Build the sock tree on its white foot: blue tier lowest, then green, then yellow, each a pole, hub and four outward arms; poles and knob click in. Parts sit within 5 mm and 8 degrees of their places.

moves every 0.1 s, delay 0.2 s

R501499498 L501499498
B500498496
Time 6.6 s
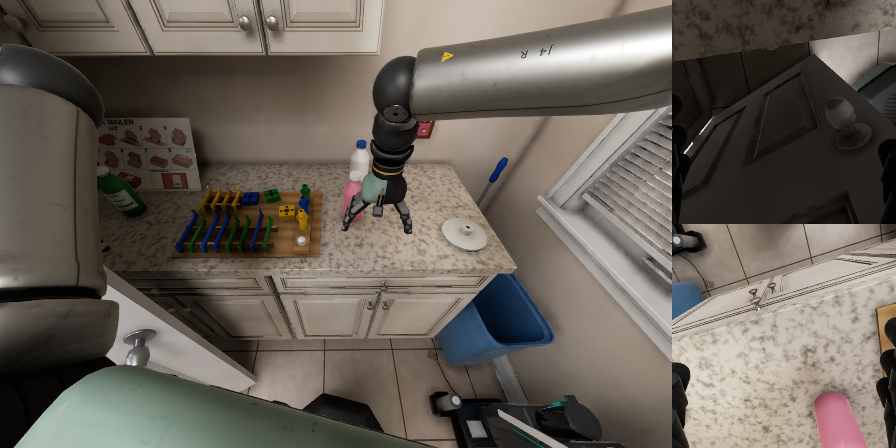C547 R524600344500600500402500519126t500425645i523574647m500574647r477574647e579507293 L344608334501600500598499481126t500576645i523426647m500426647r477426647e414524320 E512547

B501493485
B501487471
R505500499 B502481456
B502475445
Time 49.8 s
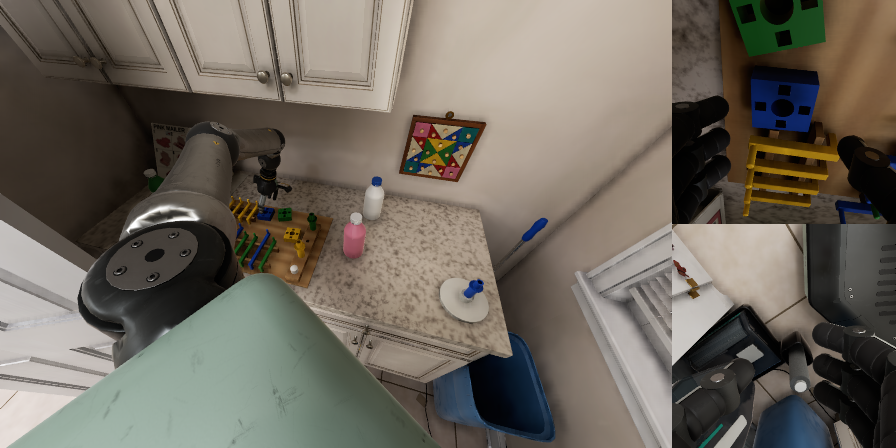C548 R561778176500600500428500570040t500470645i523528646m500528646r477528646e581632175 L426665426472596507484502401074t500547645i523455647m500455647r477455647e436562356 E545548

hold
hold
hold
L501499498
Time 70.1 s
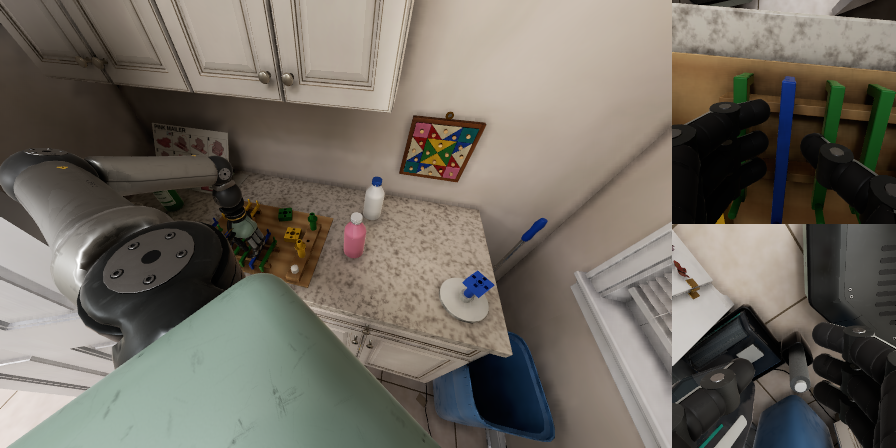C548 R561778176500600500428500570040t500470645i523528646m500528646r477528646e582632175 L425665367505599489403507525021t500521645i523482646m500482646r477481647e389556321 E545548

hold
L501499498
hold
hold
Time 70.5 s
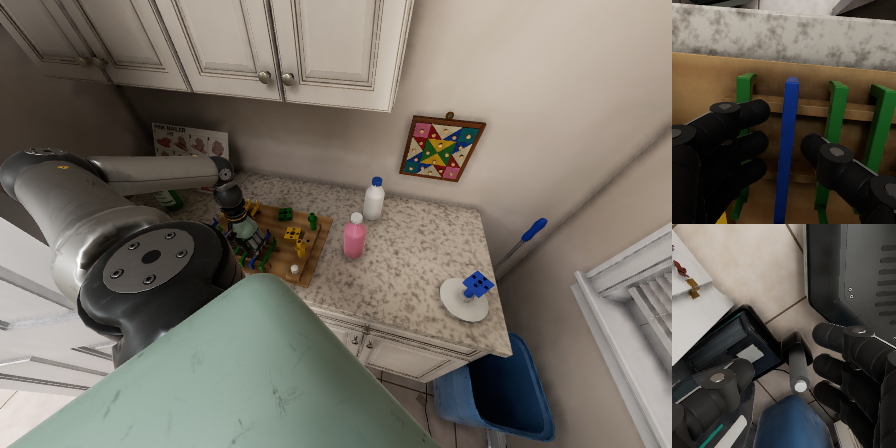C548 R561778176500600500428500570040t500470645i523528646m500528646r477528646e582632175 L426665367505599489403507525021t500521645i523482646m500482646r477481647e389556321 E545548

L500502499
L500507500501500500500
L500512501
L500516501
L500517500
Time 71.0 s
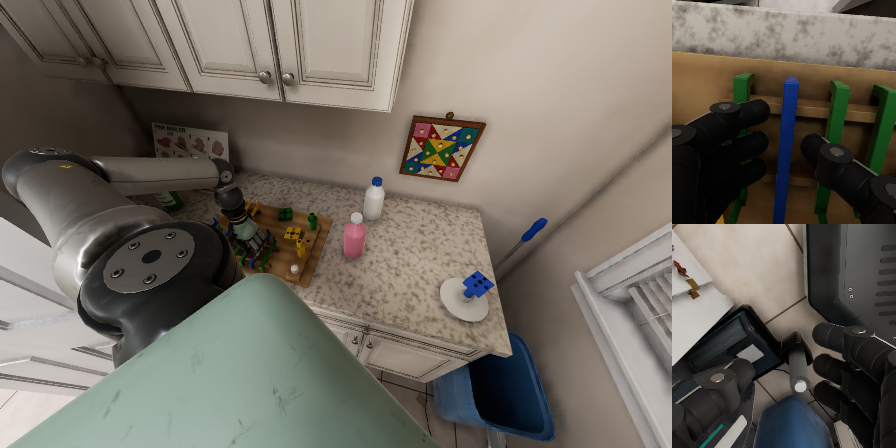C548 R561778176500600500428500570040t500470645i523528646m500528646r477528646e582632176 L426668367505599490403507525021t500521645i523482646m500482646r477481647e389556321 E545548

L500516500
L500511499
L500507499501500501500
L500504498
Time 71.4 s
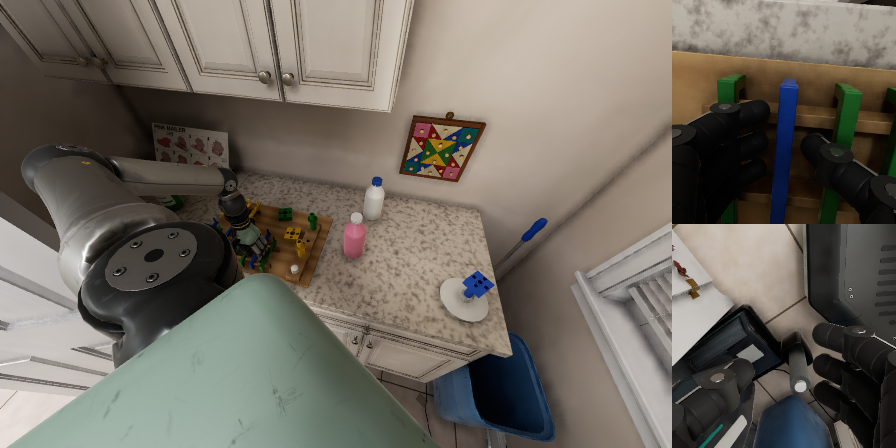C548 R561778176500600500428500570040t500470645i523528646m500528646r477528646e582632175 L426675368505599490403507525021t500521645i523482646m500482646r477481647e392557325 E545548

hold
hold
hold
Lt500498500i500501500m500501500r500502500
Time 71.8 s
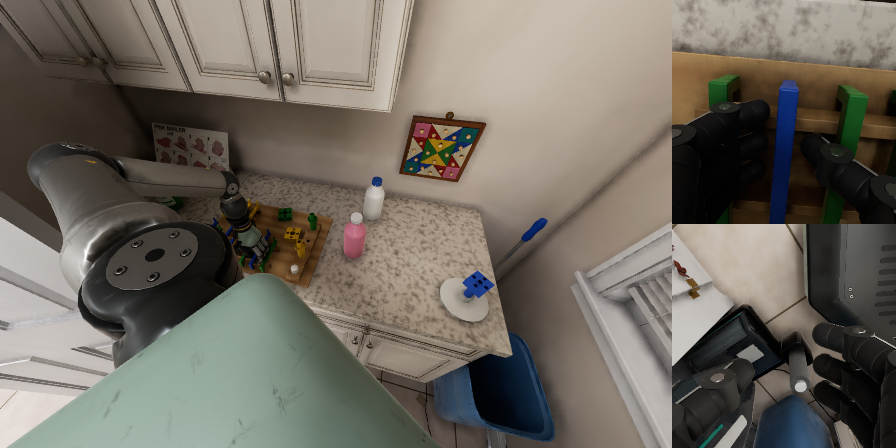C548 R561778176500600500428500570040t500470645i523528646m500528646r477528646e582632175 L426677368504599490403506525021t500521645i523482646m500482646r477481647e393557326 E545548

L500499499499500499500t500495500i500504500m500504500r500505500
hold
L500499499500500500500t500495500i500504500m500504500r500505500
Lt500495500i500505500m500505500r500505500
L500498498t500495500r500505500
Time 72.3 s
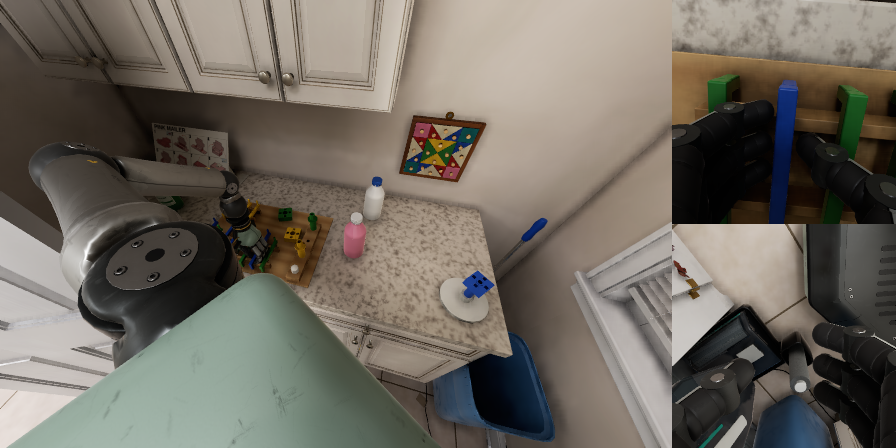C548 R561778176500600500428500570040t500470645i523528646m500528646r477528646e582632175 L426677368505599489403507525015t500517645i523485646m500485646r477485647e393557327 E545548

Lt500497500i500505500m500505500r500505500
Lt500498500i500501500m500501500r500501500
Lt500489495i500505498m500505498r500505497
Lt500479490i500509496m500509496r500510495
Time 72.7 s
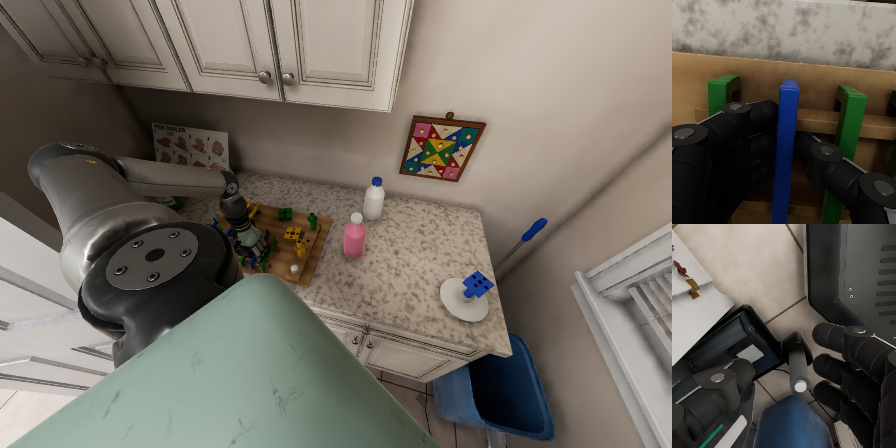C548 R561778176500600500428500570040t500470645i523528646m500528646r477528646e582632175 L426677368505599489403507525009t500515646i523488647m500488647r477489647e393557326 E545548

Lt500473485i500513494m500513494r500514493
Lt500475486
Lt500475486i500514494m500513494r500514494
hold
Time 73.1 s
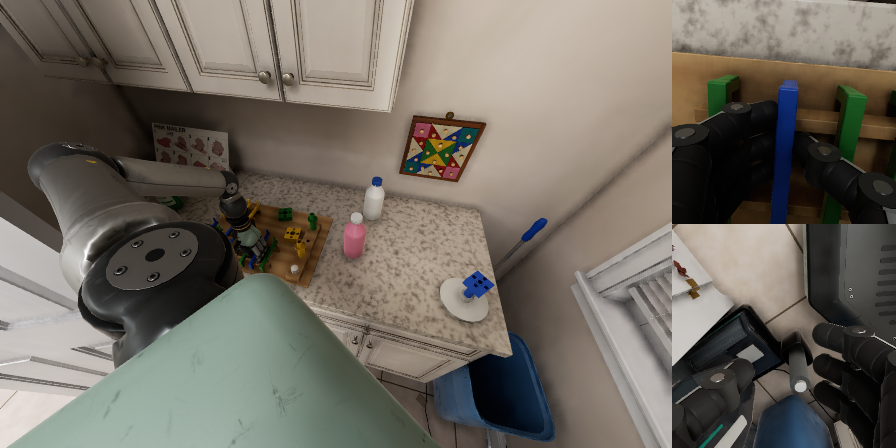C548 R561778176500600500428500570040t500470645i523528646m500528646r477528646e582632175 L426677368505599489403507525006t500513645i523488646m500489646r477489646e393557326 E545548

L500498499
L500492499
L501483499
L506472499502499500500
L513464500504499501500e490501486
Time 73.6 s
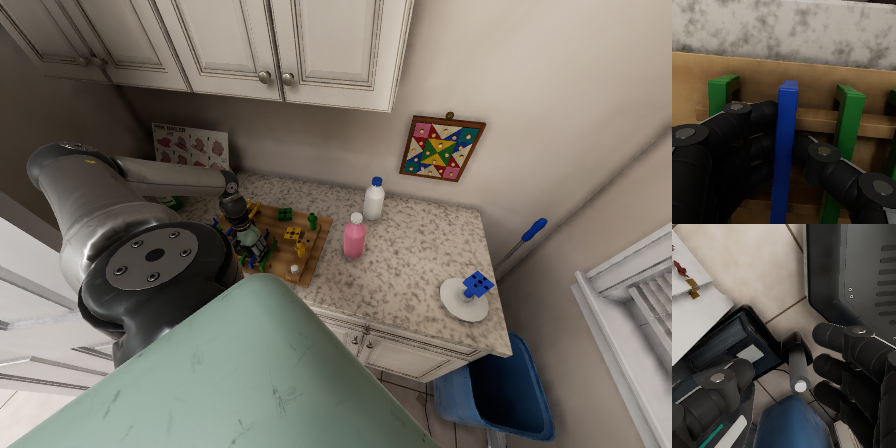C548 R561778176500600500428500570040t500470645i523528646m500528646r477528646e582632175 L426675368505599489403507525006t500512645i523488646m500489646r477489646e392557326 E545548

L525463500509498503500e491502487
L536466502515496503500e494502490
L544472503519495502500
L549476504522495500500
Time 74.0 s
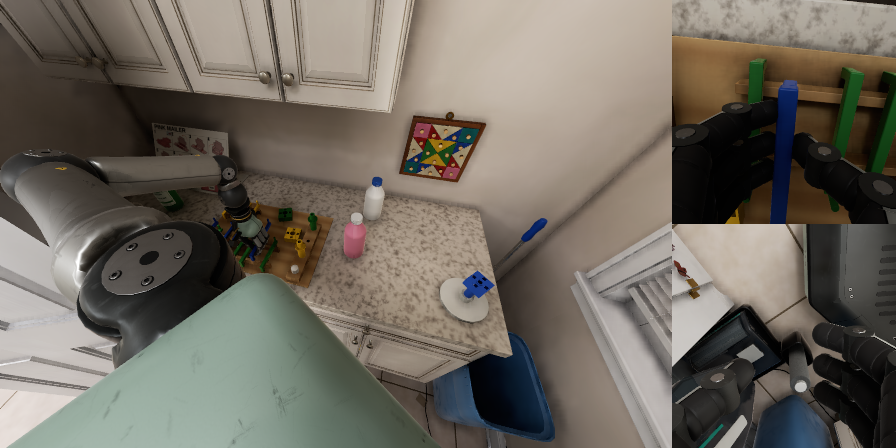C548 R562778176500600500428500570040t500470645i523528646m500528646r477528646e582632175 L432662369503600497403503523006t500512645i523488646m500489646r477489646e389556320 E545548

L549479501521496497500
L550478500519496494500
L549477499511497493500
L548477497504498492500
